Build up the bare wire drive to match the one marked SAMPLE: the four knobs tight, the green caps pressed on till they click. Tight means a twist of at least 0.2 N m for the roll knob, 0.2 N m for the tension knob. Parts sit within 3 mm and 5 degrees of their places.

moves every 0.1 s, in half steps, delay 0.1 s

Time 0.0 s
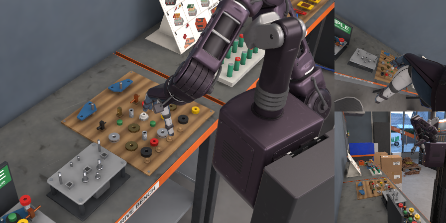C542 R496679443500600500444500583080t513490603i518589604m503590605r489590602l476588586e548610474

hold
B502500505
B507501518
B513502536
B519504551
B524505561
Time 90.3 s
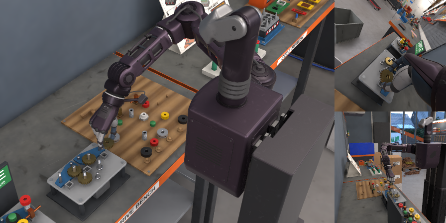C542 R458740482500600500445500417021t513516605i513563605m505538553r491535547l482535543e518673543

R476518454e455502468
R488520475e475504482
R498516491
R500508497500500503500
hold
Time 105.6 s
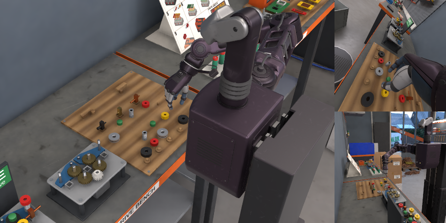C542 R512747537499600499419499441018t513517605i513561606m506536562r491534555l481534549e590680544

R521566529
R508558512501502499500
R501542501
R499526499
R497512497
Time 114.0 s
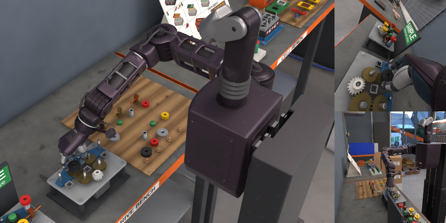C542 R437748468500600500417500445019t513519605i513563605m506538553r492536547l481535543e499683529

R500512497
R500512497
R501510499
hold
hold
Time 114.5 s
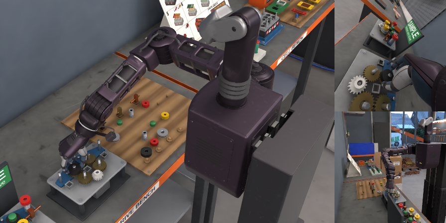C542 R437751468500600500417500445019t513519605i513563605m506538553r492536547l481535543e499685528

Rt500508498i501491498
Rt500502500i500497500
R500498497t500499500i500501500
R500494497t500497500i500503500
R501478499t500494500i500505500
R504462502500502500500t500492500i500506500m500499504r500499501l500500502
R521444514500508500500t500494500i500503500m500499506r500498505l500499503
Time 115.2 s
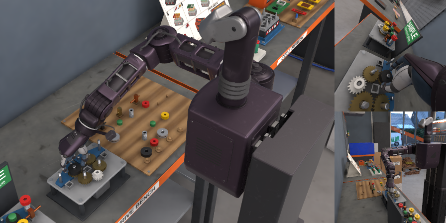C542 R437749469500600500417500445026t513514605i513567606m506537553r492536547l481535543e499684528

R543436526500516500500t500497500m500499506r500499504l501498505e537456540
R566454545500526500500i500499500m500500505r500499506l500499503e559470555
R584482559500532500500e573492558
R592502565500536500500r500500504l500500501
R595508565501536499500m500500501r500500502l501499503
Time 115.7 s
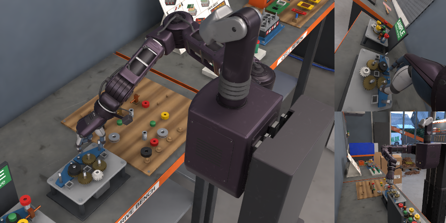C542 R451739478499600500408499461030t513510605i513569606m506536561r492534554l481534547e510678538

R594510563501538499500
R594510563500536497500l500500501
R595510565501536499500
R592512565501536499500e608512528
R575526564501538499500l500499500e597516519
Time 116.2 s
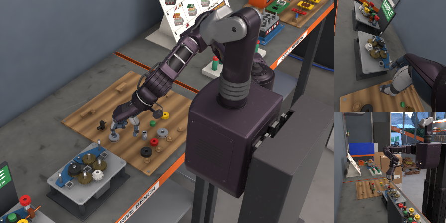C542 R474741495499600500400499491030t513509605i513569606m506536562r492534555l482533550e534683550

R556542557500538497500e576526509
R541562536500536497500e548548499
R535576511501530499500e523560492
R523574498500520500500e507552490
R510562496500512500500
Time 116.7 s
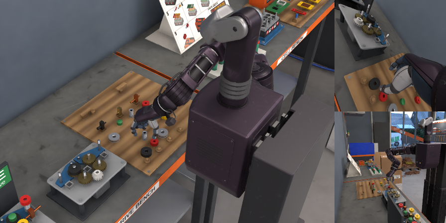C542 R486754504500600500402500520030t513509605i513569606m506536562r492534555l482532550e550692551

R503544497
R500528497
hold
hold
hold
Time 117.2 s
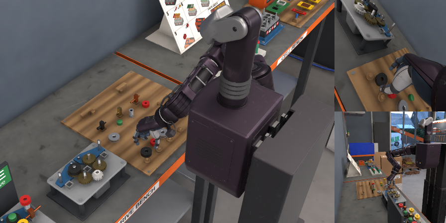C542 R487762504500600500403500524030t513509605i513569606m506536562r492534555l482532550e550698550

hold
hold
hold
R499500499
hold
hold
R499500499
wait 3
R500510497
R500522497
R500530497
R500532497
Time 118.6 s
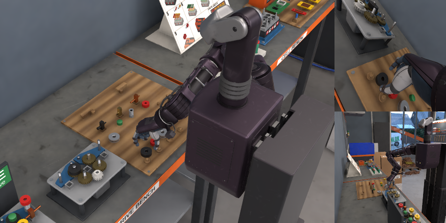C542 R487764504500600500403500524030t513509605i513569606m506536562r492534555l482532550e550699550

R500526497
R500518497
hold
hold
hold
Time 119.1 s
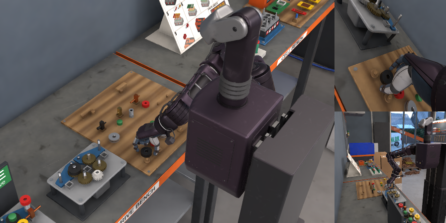C542 R487770504500600500403500523030t513509605i513569606m506536562r492534555l482532550e550703548

Rt500505500i500495500
hold
Ri500495500
Rt500504500i500494500
Rt500505500i500494500
Ri500494500
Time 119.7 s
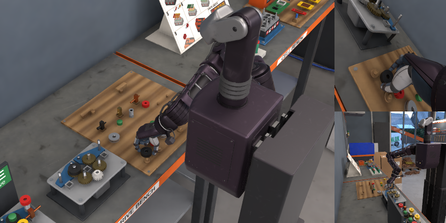C542 R487770504500600500403500523022t513515605i513563606m506536562r492534555l482532550e550703548

Rt500503499
Rt500507498i501491498m500500499r500500499l501501499
Rt501512497i502487496m500500497r500500497l501501498
Rt501513498
R500496497t501514498i502488497m500500497l500500498
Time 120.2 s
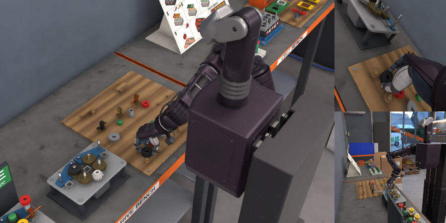C542 R487770504500600500403500524020t513515604i513559605m506536560r492534554l482533548e550703548

R500482497m500500497r500500498l500500498
R499462499r500500498e500474508
R499432499501496501500m500500497r500500498l500500498e501456513
R496408498501490501500
R486402497501480499500m500500497r500500498l500501498
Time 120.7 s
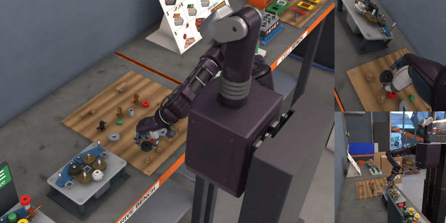C542 R487761504499600500402499522019t513516605i514560605m506536556r492534551l482533545e550698550

R475410493501470499500
R468426483500462500500
R466442472500462500500m500501499r499501498l500501499
R453458461500462500500e452458498
R438470456499462499500e432464492
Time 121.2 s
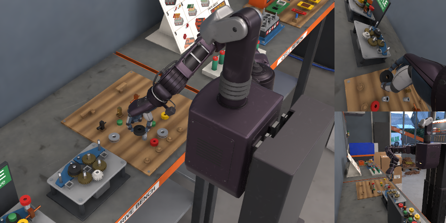C542 R480742501500600501400500495020t513516605i514560605m506537553r492534548l482535543e548684552

R424484453499462499500e418468485
R416494450500462500500
R413498447500462500500r500501499
R413498447499462501500
R417498449500464503500
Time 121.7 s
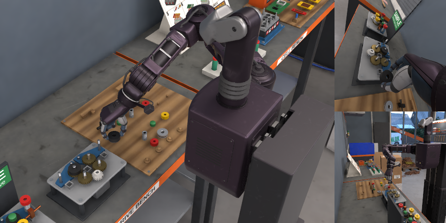C542 R461739489501600500407501463020t513516605i514560605m506537553r491535547l482535543e527677547

R425502455500470503500e427484459
R442512464500478500500
R459522473500486500500
R477524484
R490520493
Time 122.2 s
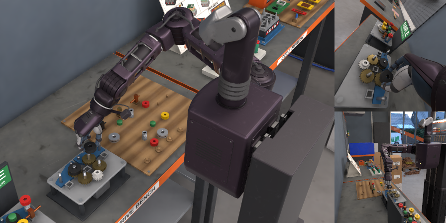C542 R446742480501600500417501445020t513516605i514560605m506537553r491535547l482535543e510675538

Rt502513497i500487497r500501500
hold
hold
hold
hold
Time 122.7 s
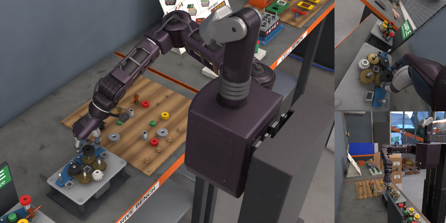C542 R445744480500600500417500445020t514516604i512560605m506537553r491536547l482535543e509677537

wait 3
R500500497
R500504497
R499508496t499513498
R500512494
R500512494
R502512496
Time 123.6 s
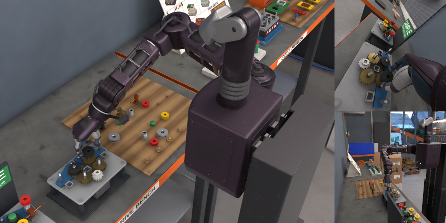C542 R445746480500600500416500445020t513516605i512560605m506537553r491536547l482535543e509678537

R500512497
R500512497
R500510497
R500510497
R500512497
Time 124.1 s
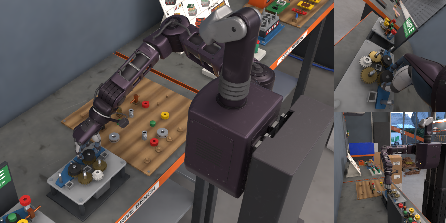C542 R445749480500600500417500445020t513516605i512560605m506537553r491536547l482535543e508681537

R501512499
R501508499
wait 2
Rt501509498i502491498
R500500497t500503500i500497500
R500498497t500499500i500501500
R500494497t500497500i500503500
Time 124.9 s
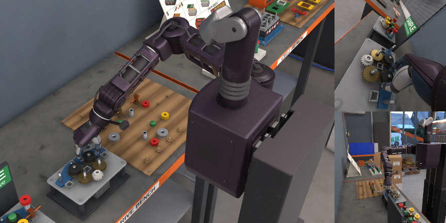C542 R445751480500600500416500445020t513516604i512560605m506537553r491536547l482535543e508682537

R500480497t500495500i500506500
R501462501t500493500i500508500m500499504r500500503l500500502
R510442523500496500500t500496500i500505500m500500505r500499504l500498504
R521438549500492500500t500499500i501502500m500500506r500498506l500499503e541444527
R529458579500490500500m500500505r500499503l501499504e561456536
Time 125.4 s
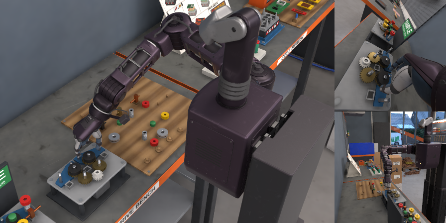C542 R446745482500600500417500444031t513509605i512569605m506537556r492536550l482535545e510677538

R537488596500488500500m499500504l501499503
R538508603500486500500r500500502
R540516605500486500500m500500502
R538526601500484500500l500500501
R535540591501484499500r500500501
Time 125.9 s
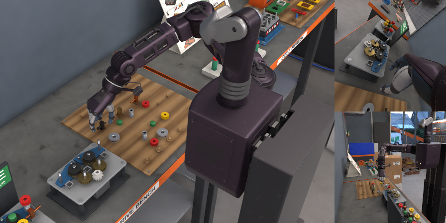C542 R454741505500600500423500436030t513510605i513569605m505537562r492534554l482533549e528675548

R524562565501486499500
R514578536501488499500e510550499
R507576513501490501500e495542494
R501562501501494501500
R500544497
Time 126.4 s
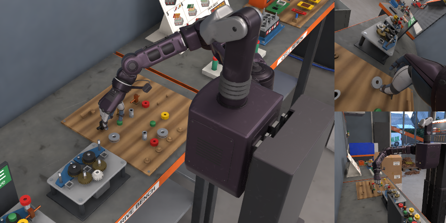C542 R460756519500600500431500428030t513510605i513569605m505537563r492534555l482533550e534687549

R500526497
R500512497
hold
R500500497
hold
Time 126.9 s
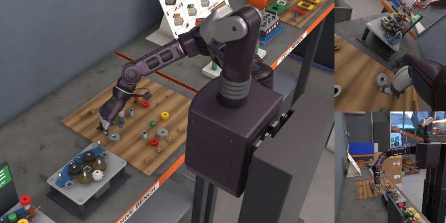C542 R460762519500600500431500427030t513510605i513569605m505537563r492534555l482533550e533691548

hold
R500510497
R500520497
R499530499
R500530500
R501526499
R501516499
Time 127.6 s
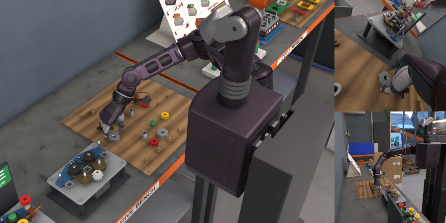C542 R460768520500600500431500427030t513510605i513569605m505537563r492534555l482533550e532695547

R500508497
hold
hold
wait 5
Rt500505500i500495500
hold
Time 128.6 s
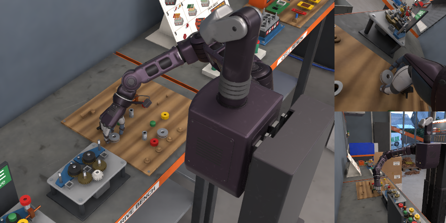C542 R460770520500600500431500427030t513510605i513569605m505537563r492534555l482533550e532696547

Rt500505500i500495500
Rt500504500i500495500
Rt500504500i500494500
Rt500504500i500497500
Rt500503499i500496499
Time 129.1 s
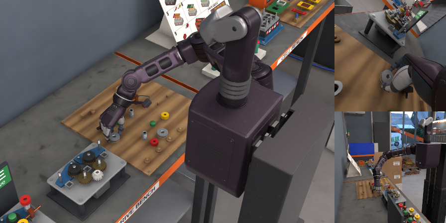C542 R460770520500600500431500427021t513516605i513561605m505537563r492534555l482533550e532696547

Rt501507498i501492498m500500498r500500499l500500499
Rt501512497i502488497m500500497r500500498l501500498
hold
R502488496t501512498i501488498m500500497r500500498l501500498
R502472496r500500498l500500498
R500446497m500500497r500500498l500500498
R500418497r500500498l500500498e509448513
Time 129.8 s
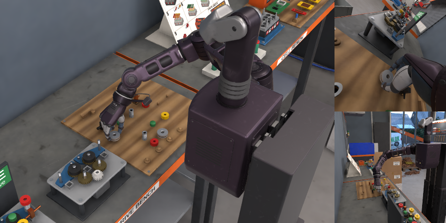C542 R460767519500600500431500427019t513516604i513560605m506537558r492534552l482533547e533695547

R498398491500498500500e509434513
R495390477500494500500m500500498r500500498l500501498
R490404454499492499500
R483424429500490497500m500500498r500501498l500501498
R478452409501490499500
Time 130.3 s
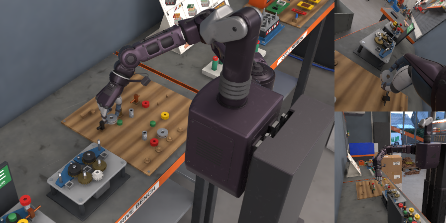C542 R458744514500600500434500425020t513516604i513560606m506537555r492534549l482534544e534682550

R474474396500492500500m500501498l500501499e441476478
R472490390499494501500e432482470
R472496387499494501500r499501499e425484463
R473498389500492500500e427486459
R473498389500492500500e427484453
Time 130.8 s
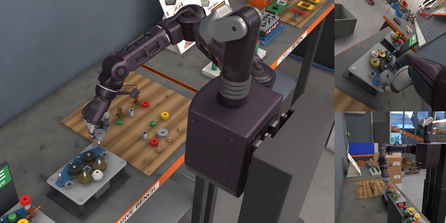C542 R452739489500600500439500421020t513516604i513560606m506538553r491536547l482535543e519675544

R475500393500494500500e427492448
R477500401500494500500e436492448
R482506416e445498453
R486514437e459506462
R490518457499498501500e473510473
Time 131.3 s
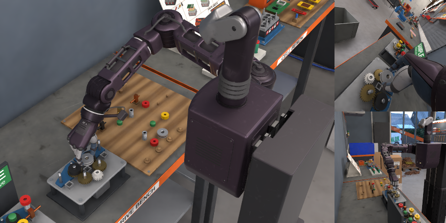C542 R446740466501600500443501418020t513516604i513560606m506538553r491536547l482535543e502673531

R495520477
R499512490
hold
hold
hold
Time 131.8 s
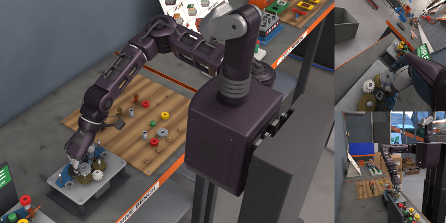C542 R445743462500600500444500417020t513516604i513560606m506538553r491536547l482535543e498675528

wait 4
R500502497
R500506497
R500510497
R499512499
R499512499
R501512499
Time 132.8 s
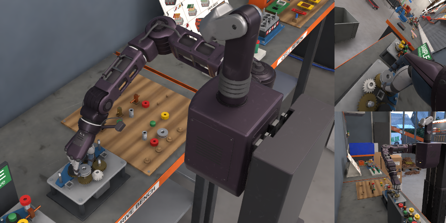C542 R445745462500600500444500417020t513516604i513560606m506538553r491536547l482535543e498677527

R503510497
R500510497
R500512497
R500512497
R500512497
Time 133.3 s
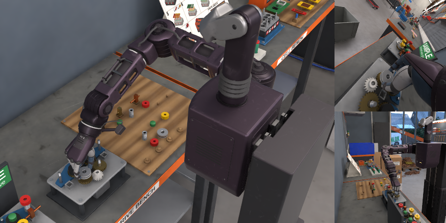C542 R444748462500600500444500417020t513516604i513560606m506538553r491536547l482535543e498679527

R500512497
R501512499
R501508499
Rt500512498
hold
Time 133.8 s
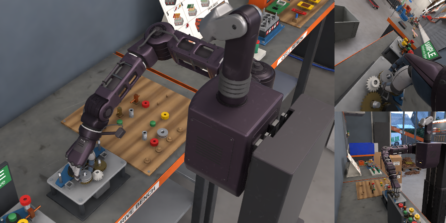C542 R445751462500600500444500417020t513516604i513560606m506538553r491536547l482535543e497681527

hold
Rt500508499i501492498
R500498497t500502500i500498500
Rt500499500i500502500
R501494499t500497500i500504500
R501476499t500494500i500508500m500500501r500500501l500500501
R506456503t500493500m500499504
R522442521500504500500t500497500i500504500m500500505r500498505l501498504
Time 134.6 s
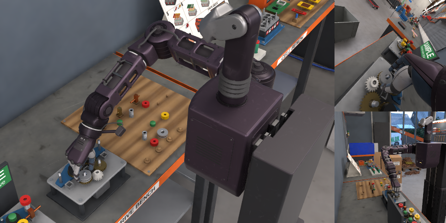C542 R445748462500600500444500417028t512512604i513567606m506538553r491536548l481535543e498680527

R542440546500506500500m500500505r500499503l500499503e546448544
R562460570500510500500m500500505l501498503e573456561
R575486584500512500500m500499504r500500502l501499502e589474567
R581506588500514500500l501499502e599494566
R581508591501514499500e604494559
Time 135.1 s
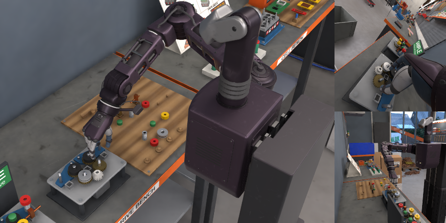C542 R457739477499600500438499422030t512510604i513569606m506537561r491534552l482532548e511670538

R581510591500514497500m500500501r500500502l500500501
R580510590500514497500l500500501
R580510590501514499500r500500502
R580510590501514499500
R580510590501512499500
